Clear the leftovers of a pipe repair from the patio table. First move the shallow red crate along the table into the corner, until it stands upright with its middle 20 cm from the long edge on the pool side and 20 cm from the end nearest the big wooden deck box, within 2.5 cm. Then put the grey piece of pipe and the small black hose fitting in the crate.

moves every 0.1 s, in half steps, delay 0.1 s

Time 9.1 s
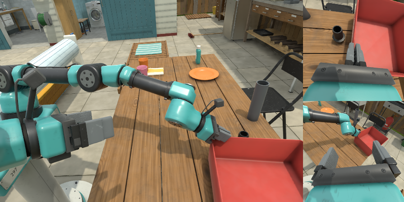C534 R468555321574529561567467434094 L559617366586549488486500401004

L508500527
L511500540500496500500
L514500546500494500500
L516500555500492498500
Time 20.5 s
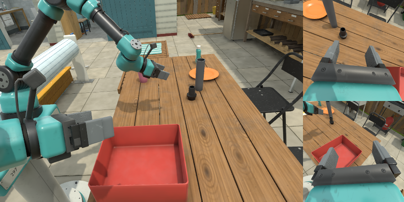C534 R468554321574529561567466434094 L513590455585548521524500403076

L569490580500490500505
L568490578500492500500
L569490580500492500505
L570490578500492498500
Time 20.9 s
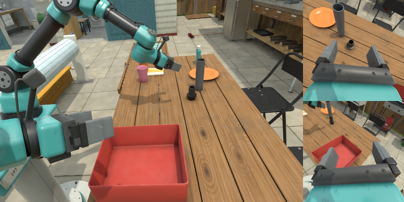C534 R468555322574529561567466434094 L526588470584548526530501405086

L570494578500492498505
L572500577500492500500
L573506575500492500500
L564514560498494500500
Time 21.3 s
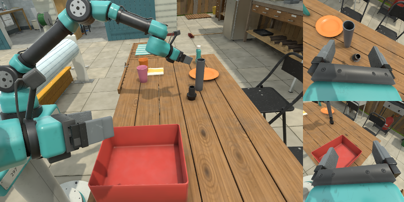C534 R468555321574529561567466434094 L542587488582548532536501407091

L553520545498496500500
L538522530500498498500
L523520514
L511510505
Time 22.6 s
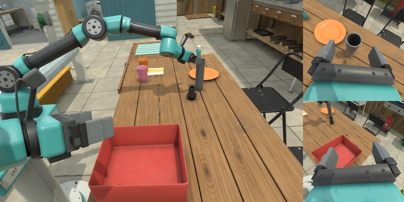C534 R468555321574529561567466434094 L556594498581547534539500408091

L552540516
L544534514
L532526514
L522520509
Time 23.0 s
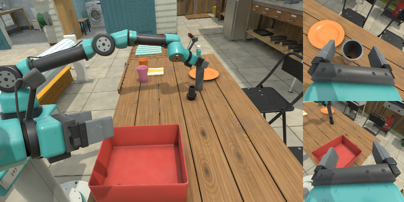C534 R468555321574529561567466434094 L566602501581547535539500408091

L511508505
L504502501
hold
L500500500498500500460
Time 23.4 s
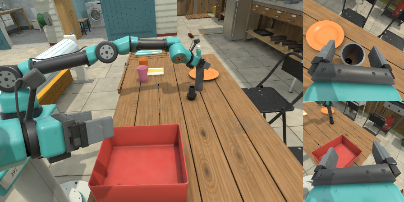C534 R468555321574529561567467434094 L568604502581547535539500408091

L500500500500500500460
L500500500500500500460
L500500498500500500460
L500500500500500500460
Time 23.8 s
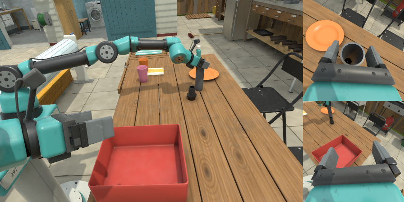C534 R468555321574529561567467434094 L568604502581547535539500408065

L500500500500500500460
L500500500500500500460
L500500500500500500490
L500498500500500500490
L500488500500500500490
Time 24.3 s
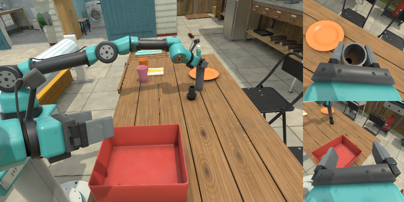C534 R468555321574529561567467434094 L568604502581547535539500408050

L498474500
L494456499
L493444496
L493442496
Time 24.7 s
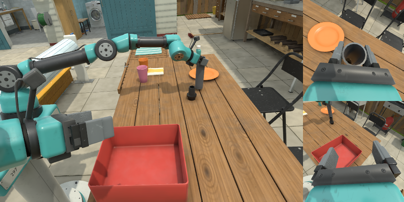C534 R468555322574529561567467434094 L567597502581547535539500408050

L493448496
L494460499
L496474499
L498488500
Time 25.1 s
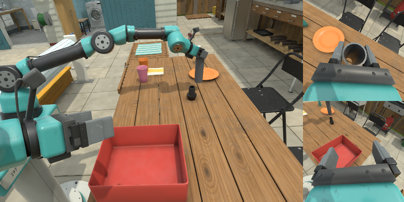C534 R468555321574529561567467434094 L566587501581547535539500408050

hold
hold
hold
L494488492
L486472482
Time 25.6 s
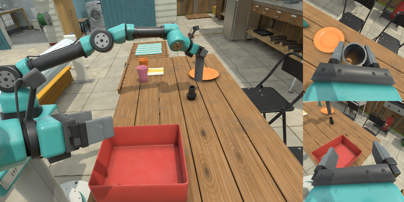C534 R468555322574529561567467434094 L566586501581547535539500408050

L474452469
L466444459
L455434448500502500500
L449436439500506502500
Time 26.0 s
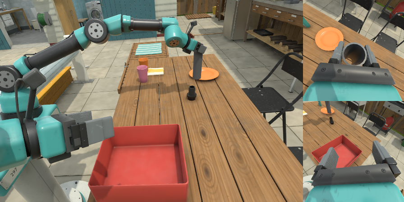C534 R468555322574529561567467434094 L560576494582547534539500408050

L442442431500508502500
L438456424500510500500
L435468419500514500500
L433480416500516500500
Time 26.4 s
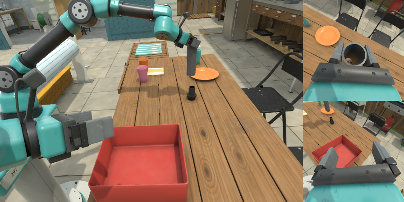C534 R468555321574529561567467434094 L547565478584547528532500405050

L431492416500516502500
L432498414500518502500
L432500414500520500500
L434500415500520500500
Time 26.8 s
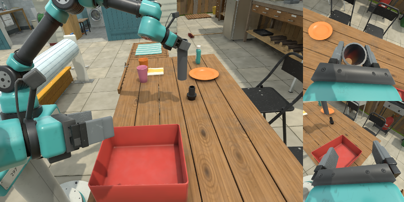C534 R468555321574529561567467434094 L532563460587547517519500402050

L432502412500520500500
L430502412500518500500
L430500414500518500500
L433500416500518502500
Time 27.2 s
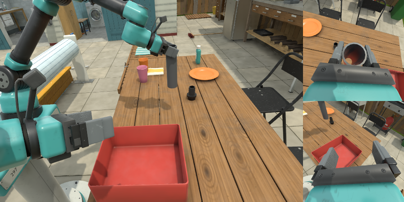C534 R468555321574529561567467434094 L519563443588546506506500400050

L432500414500520502500
L432500414500520500500
L431500416500520500500
L432500414500520500500
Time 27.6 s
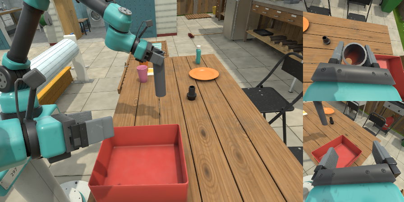C534 R468555321574529561567467434094 L502563422588547491490500401050

L431500416500518500500
L432500414500518500500
L431498416500520500500
L431500416500520500500
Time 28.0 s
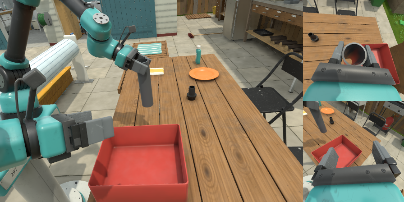C534 R468555321574529561567467434094 L488563403586547479476500403050

L430500414500520500500
L432502414500520500500
L431508416500518500500
L436522421500518500500
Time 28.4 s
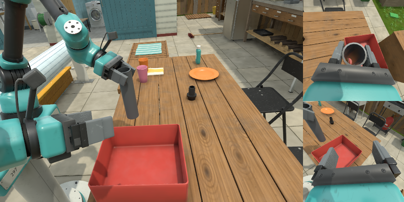C534 R468555321574529561567467434094 L474563386582547467463500407050

L446548434500516500500
L458576451500512500500
L478594472
L491600488500502500500
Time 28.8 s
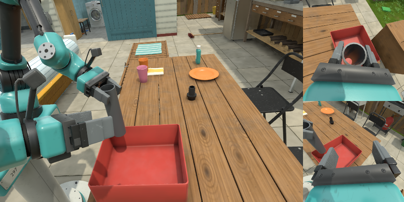C534 R468555321574529561567467434094 L462573372578547458453500412050

L498596500
L500588502
L500570500
L498552500
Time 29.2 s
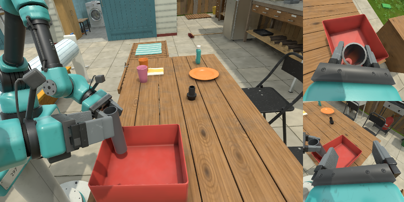C534 R468555322574529561567466434094 L461594370578547458452500412050

L500532502
L500518502500500500525
L500508500
hold
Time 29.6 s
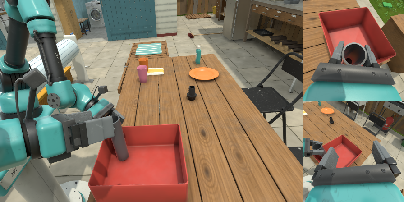C534 R468555321574529561567467434094 L461603370578547458452500412057

hold
hold
hold
hold
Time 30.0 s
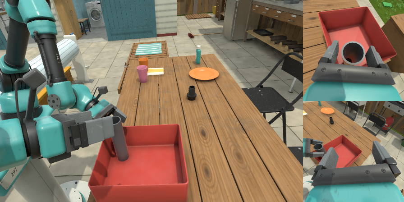C534 R468555321574529561567467434094 L461603370578547458452500412075

hold
hold
hold
L498484501499500498500
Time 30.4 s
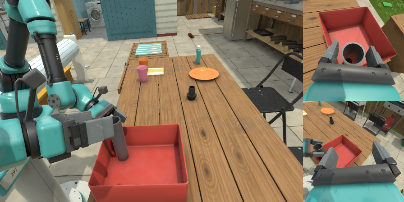C534 R468555321574529561567467434094 L461603370578547458452500412075

L495464505497502495500
L492440508497504495500
L496426518495504497500
L515428541494502499500
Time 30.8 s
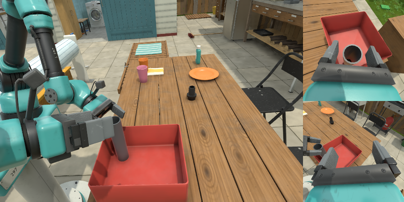C534 R468555321574529561567467434094 L460593372578544455451499413075

L538440564494498501500
L554460576495494503500
L563476583497492505500
L568486588499490506500
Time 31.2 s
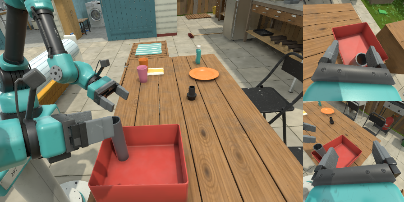C534 R468554321574529561567466434094 L467582383579542455452496412075

L568488588499490506500
L568494588499490506500
L567498590501490506503
L565502589503492505500
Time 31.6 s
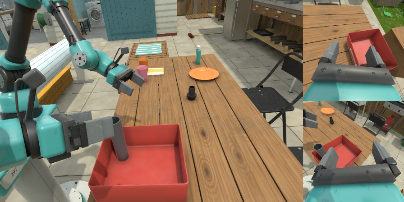C534 R468555322574529561567467434094 L482580403579546460459493409075

L567504590503492505500
L565510589503492507500
L563516589503492507500
L563522589504492507500
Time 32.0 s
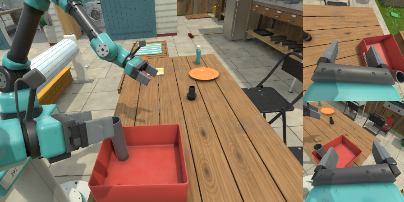C534 R468555321574529561567467434094 L496581422579550465464493407078

L562528586504494507503
L560532586504494507500
L560538586506494510503
L558544584506494510500
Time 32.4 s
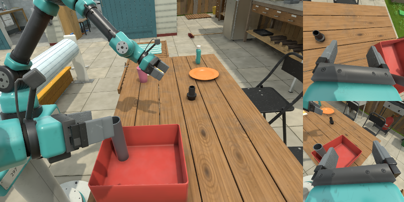C534 R468555321574529561567466434094 L509587442578556471469494405081

L556550583508494510500
L553554580508496510500
L553558578506496510504
L554562576506496510500
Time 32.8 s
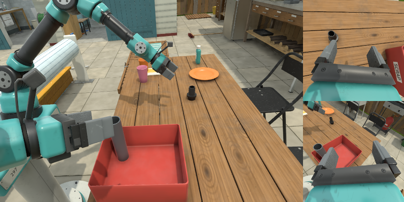C534 R468555321574529561567466434094 L523599462574564478474497404087

L555564573506496510500
L550562557506496508500
L544554539505496503500
L532542522
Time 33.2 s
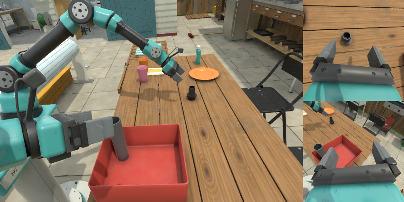C534 R468555322574529561567466434094 L533611474570569482476499403087

L520528509
L510512502500498498500
hold
L500500498
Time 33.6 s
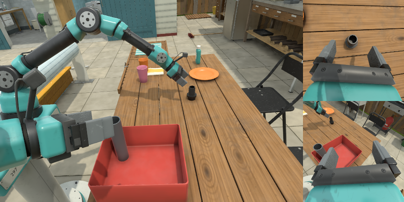C534 R468555322574529561567467434094 L538617478570569484477500403087

hold
hold
L509512498
L522526495
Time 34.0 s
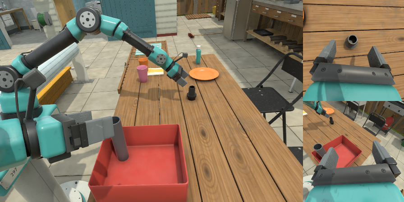C534 R468555321574529561567466434094 L538617477570569484478500403087

L533540491500500502500
L539548491
L539550491
L533542491
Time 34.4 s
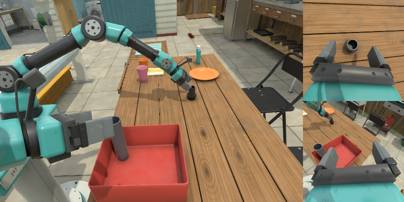C534 R468555321574529561567467434094 L545625476570570484478500403087

L526534494
L517524496
L509514498
hold
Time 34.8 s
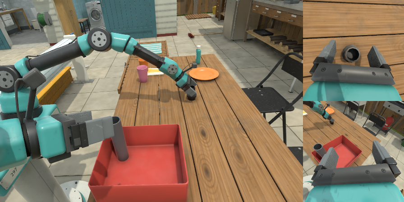C534 R468555322574529561567466434094 L550633474570570484478500403087

hold
L500500500500500500460
L500500500500500500460
L500500500500500500460
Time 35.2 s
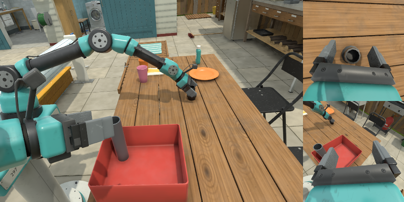C534 R468555321574529561567467434094 L551633474570570484478500403085

L500500500500500500460
L500500500500500500460
L500500500500500500460
L500500500500500500460
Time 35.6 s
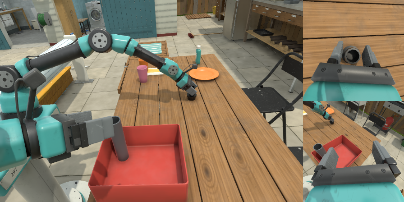C534 R468555321574529561567467434094 L551633474570570484478500403049

L500500500500500500490
L500498500500500500490
L498488500500500500490
L498476501
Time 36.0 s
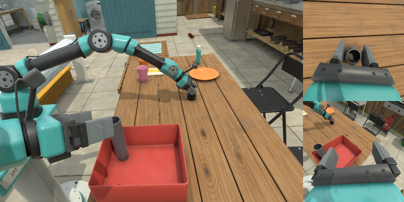C534 R468555321574529561567467434094 L551633474570570484478500403046

L495458503
L493444503
L492442500
L494448501
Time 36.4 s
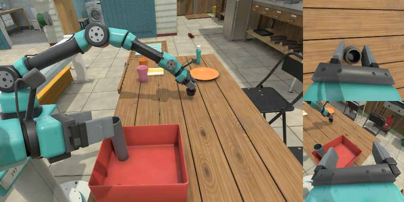C534 R468555321574529561567467434094 L549622475570570484478500402046

L496460501
L498474501
hold
L500496500
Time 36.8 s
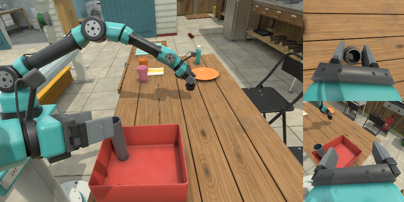C534 R468555321574529561567467434094 L549616475570570484478500402046

hold
hold
L496488491
L491474479500504500500
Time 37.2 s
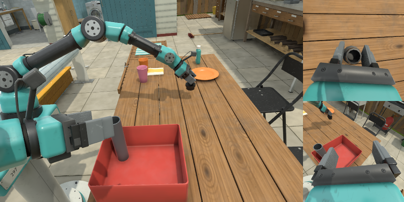C534 R468555322574529561567467434094 L548615474570570484478500403046

L485454466500508500500
L480440454500512500500
L474434436502516499500
L468436425502520500500
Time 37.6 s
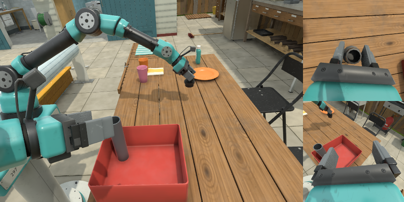C534 R468555322574529561567467434094 L544603464569569479470501405046

L463444411501524502500
L460458406501524502500
L458474400501526504500
L456484399501526506500
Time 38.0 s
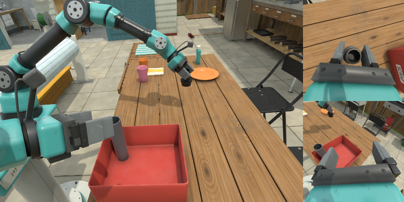C534 R468555321574529561567467434094 L537594447564571469455502411046

L456494399501526504500
L456498399501526504500
L454502397499526504500
L456500399499526504500
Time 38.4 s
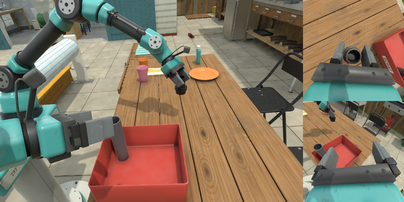C534 R468555321574529561567467434094 L527593425554573458439500421046

L454500397499528504500
L456500399500528502500
L454500397500526502500
L455502401498526501500
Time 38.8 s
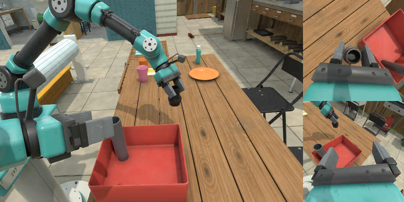C534 R468555322574529561567466434094 L516593400542574447423499437046

L454500397498526500500
L456500399498526500500
L456498399497526497500
L456500399497526497500
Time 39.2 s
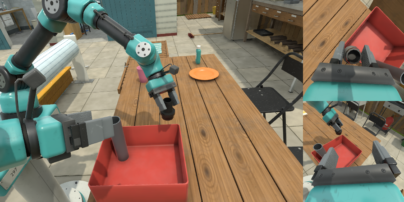C534 R468555322574529561567467434094 L507593377532572439412499453046

L454498397497528497500
L456500399495526497500
L457508404496522499500
L458522408498520500500
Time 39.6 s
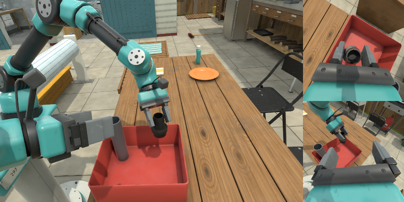C534 R468555322574529561567467434094 L498593358522570432405500469046

L463550419498520500500
L473574440498516500500
L485594466500510500500
L495602488
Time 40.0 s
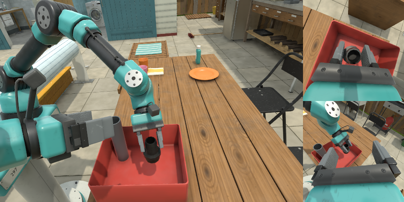C534 R468555321574529561567467434094 L491605342513570429402500482046

L498602500
L498590500
L500572502
L500554502
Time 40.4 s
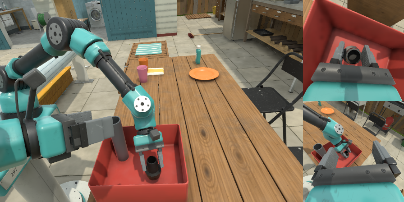C534 R468555321574529561567467434094 L491626341512570429402500482046

L500532502
L500518500500500500522
L502506500
L500504500
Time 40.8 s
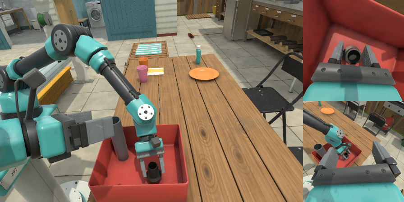C534 R468555321574529561567467434094 L491633341513570429402500482056

hold
hold
hold
L500486502
L499472504
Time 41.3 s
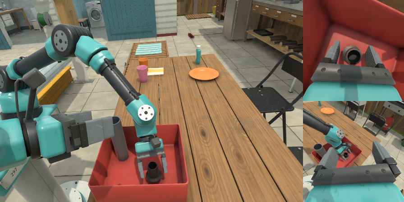C534 R468555321574529561567467434094 L491633341513570429402500482068

L499454506
L499438506500500500504
L498420508
L500410508500500500513
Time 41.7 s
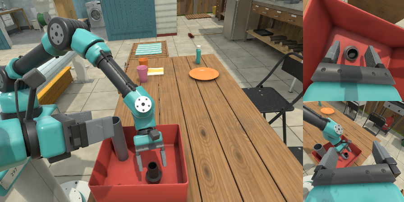C534 R468555321574529561567467434094 L491624343513570429402500482069

L501408506
L500410502500502500509
L500420500
L500438500500500500504
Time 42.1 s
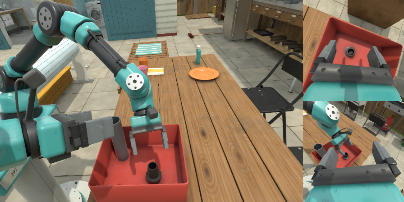C534 R468555321574529561567467434094 L490604344512570429402500483090

L500458500
L500472498
L500486498
hold
